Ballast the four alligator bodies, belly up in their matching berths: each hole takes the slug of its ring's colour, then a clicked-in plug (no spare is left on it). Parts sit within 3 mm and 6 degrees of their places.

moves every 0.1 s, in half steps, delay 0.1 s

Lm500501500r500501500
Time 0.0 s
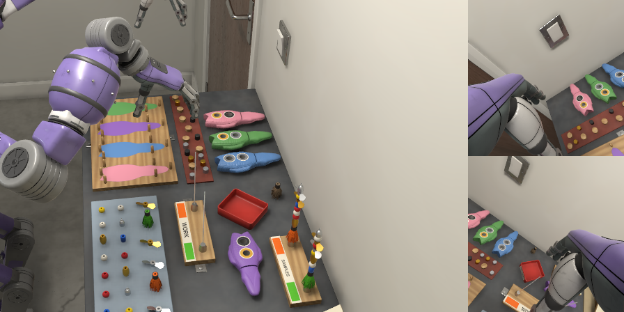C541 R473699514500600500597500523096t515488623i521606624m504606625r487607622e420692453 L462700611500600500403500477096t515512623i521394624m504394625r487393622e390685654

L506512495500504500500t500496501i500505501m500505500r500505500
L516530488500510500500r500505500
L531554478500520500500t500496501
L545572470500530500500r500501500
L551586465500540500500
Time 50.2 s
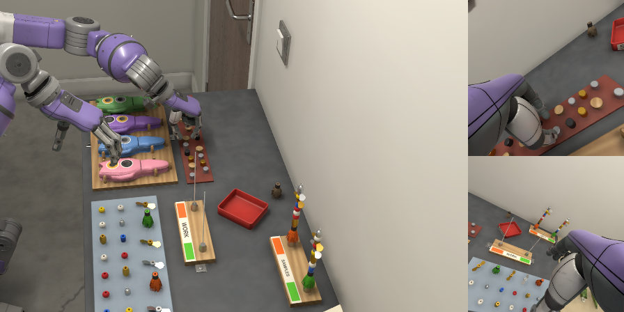C541 R438699479500600500600500493096t515488623i521606624m504606625r487607622e369692436 L482762572500600500402500480010t515471624i516435625m506456574r490460566e407720623

L497544500
L498534501i499499500
L500520500
hold
hold
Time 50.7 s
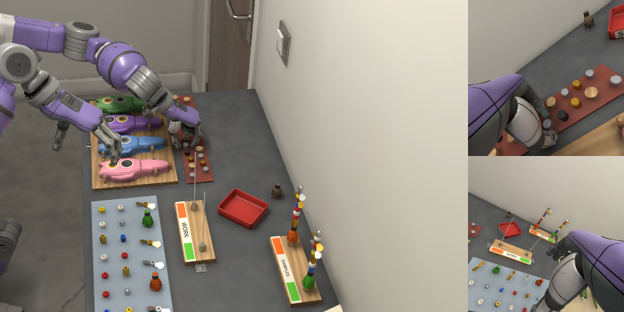C541 R438699480500600500600500493096t515488623i521606624m504606625r487607622e369692436 L481770572500600500402500481013t515473624i515434625m506456574r490460566e405724623

hold
L500498500
L500494500
L501492502i500499500
hold
hold
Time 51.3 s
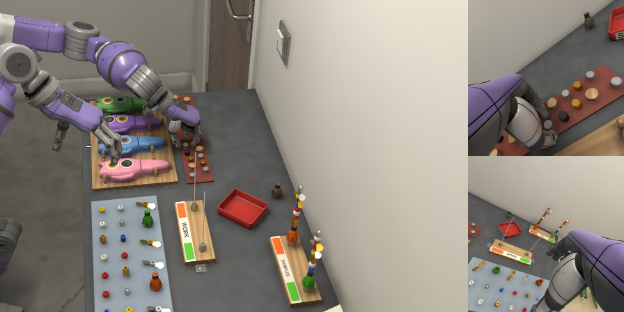C541 R438699480500600500600500493096t515488623i521606624m504606625r487607622e369692436 L481769572500600500402500480013t515473624i515433625m506456574r490460566e406724623

hold
Lt500499500i500502500
Lt500496500i500505500
hold
Li500505500
Lt500497500i501505500
Li501505500
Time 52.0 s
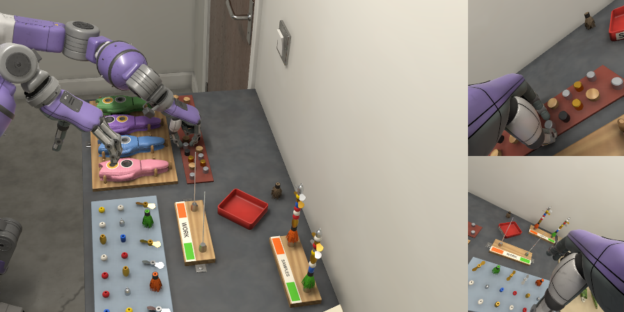C541 R438699480500600500600500493096t515488623i521606624m504606625r487607622e369692436 L481769572500600500402500480007t515469624i515438625m506456574r490460566e406724623

Lt500497500i501505500
Lt500498500i500503499
Lt501494498i501507497m500500498r500500498
Lt501490497i502511496m500500497r500500497
L500498500m500500497r500500497
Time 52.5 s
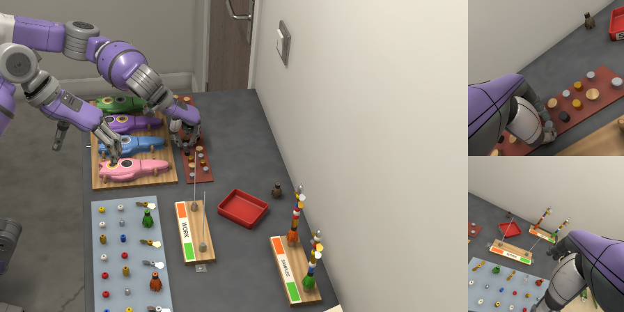C541 R438699480500600500600500493096t515488623i521606624m504606625r487607622e369692436 L482769572500600500402500480004t515468624i516442625m506456574r490460565e406724623

L500476500t501489497m500500497r500500497
L495450504500498500500m500500497r500500497
L475432520500496500500m500500497r500500497
L448428541500492500500e485470555
L421448565500488500500m500500497r500499497e467478582
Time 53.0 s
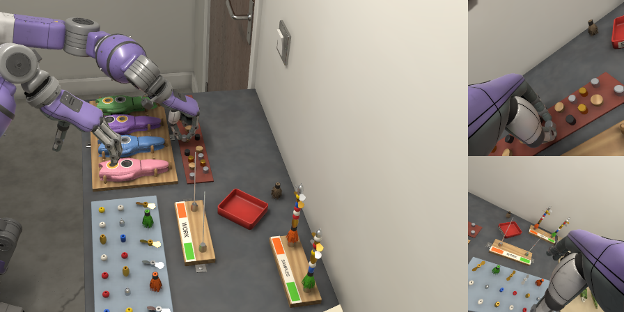C541 R438700479500600500600500493096t515488623i521606624m504606625r487607622e369692436 L480760573500600500402500479003t515467624i517442625m506456569r490460560e406721626

L405474580500484500500e452492594
L394490588500484503500e438498599
L393490587500484503500m500500497r500499499
L390490589500482503500
L394492586501484502500
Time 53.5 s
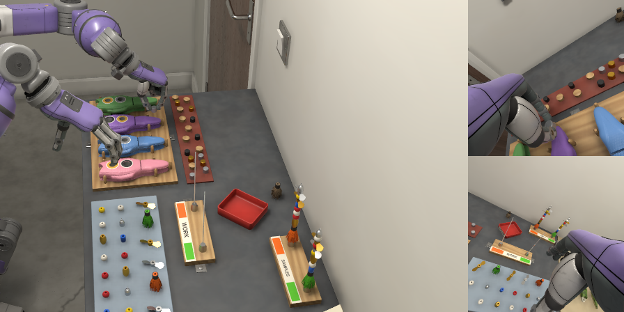C541 R438699480500600500600500493096t515488623i521606624m504606625r487607622e369692436 L456752593501600500406501467003t515467624i517442625m506456565r490459557e393718649

L399500585501486502500m500499499r500499499
L412510572500488503500
L440530547500492503500
L472542522e468498518
L492534506501498502500e491500505
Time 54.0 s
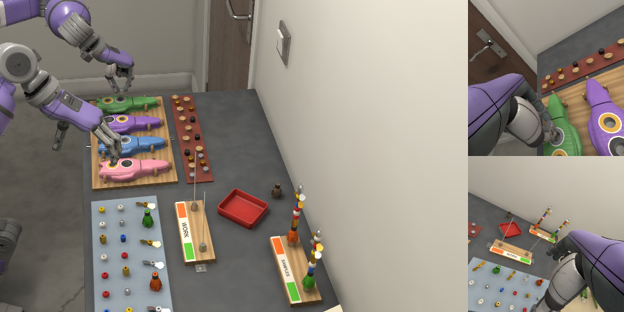C541 R438699480500600500600500493096t515488623i521606624m504606625r487607622e369692436 L433754611501600500410501457004t515467624i517442625m506455563r490457556e372715666

hold
hold
hold
L501504502t502489497
L502510503
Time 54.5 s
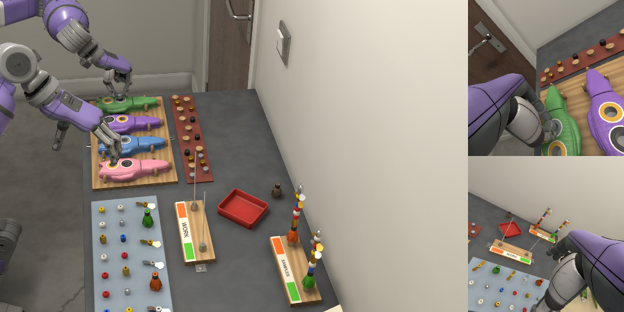C541 R438699480500600500600500493096t515488623i521606624m504606625r487607622e369692436 L432758612500600500410500456004t515467624i517442625m506455563r490457556e371715667

L502512503
L501512502
hold
hold
hold
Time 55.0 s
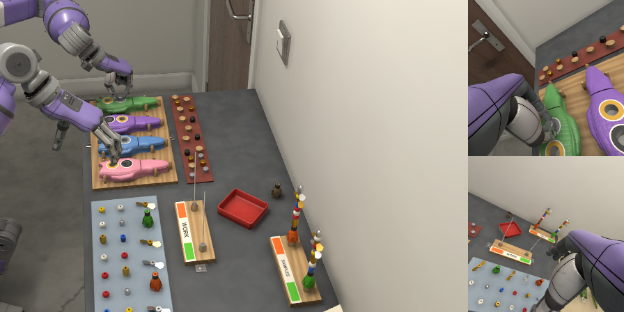C541 R438699480500600500600500493096t515488623i521606624m504606625r487607622e369692436 L432760613500600500410500456004t516467624i517442625m506455563r490457556e371716667

Lt501495498i500505498
Lt500500499i500501500
Lt500501500i500499500
Lt500501500i500498500
Lt500502500
Lt500502500i500497500
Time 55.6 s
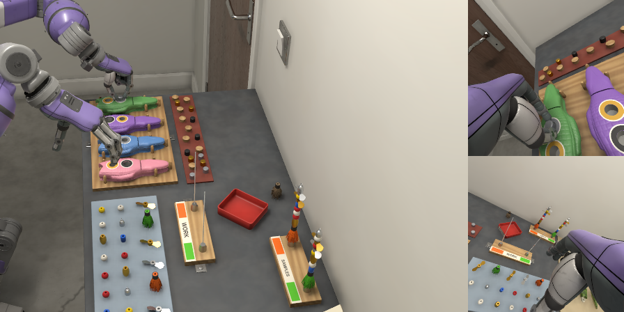C541 R438699480500600500600500493096t515488623i521606624m504606625r487607622e369692436 L432760613500600500410500456007t516469624i517440626m506455563r490457556e371716667

Lt500504500i499493500m500502503r500502504
Li499494500m500501504r500503506
Lm500501507r500502508
Lt499501501i499499500m500500504
L501488502500502500500r500500504
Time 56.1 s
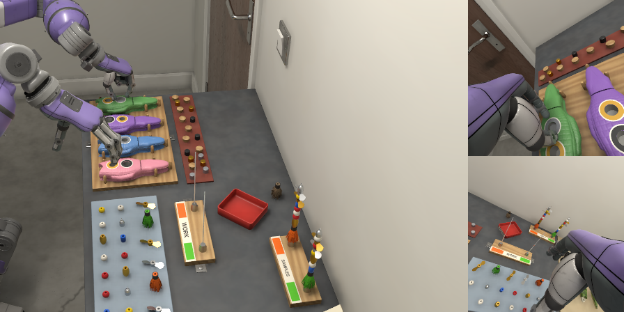C541 R438699480500600500600500493096t515488623i521606624m504606625r487607622e369692436 L432760613500600500410500456013t516473624i516433626m506456567r490460562e371716667

L503466500500504500500m500500502
L524456504500516500500
L560466511500530500500m500500502
L589488519500544500500m500500502
L604506522500554500500m500500502
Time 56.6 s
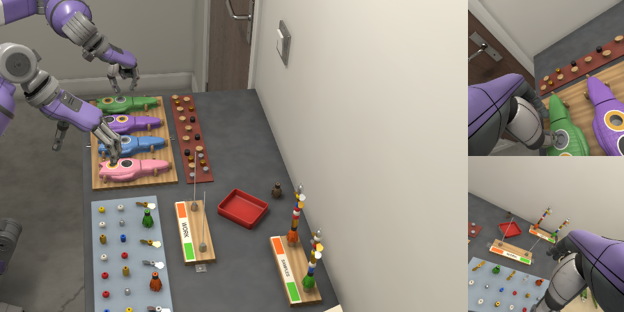C541 R438699479500600500600500493096t515488623i521606624m504606625r487607622e369692436 L437754614500600500406500466014t515474625i515433626m506457571r490460566e371713667

L608518524500560500500m500500502
L611522525499560498500m500500502
L604530522499556498500e542508472
L589548519499550498500
L563558512500538497500
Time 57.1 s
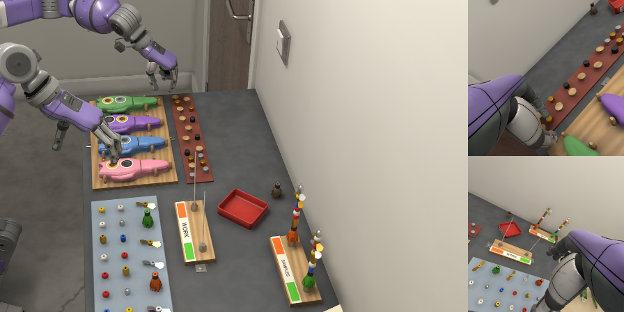C541 R438699480500600500600500493096t515488623i521606624m504606625r487607622e369692436 L464758620499600500401499515014t515473625i515433626m507457574r490460566e377715663

L529560505500520497500
L507544502
L500524500
L500506500
hold
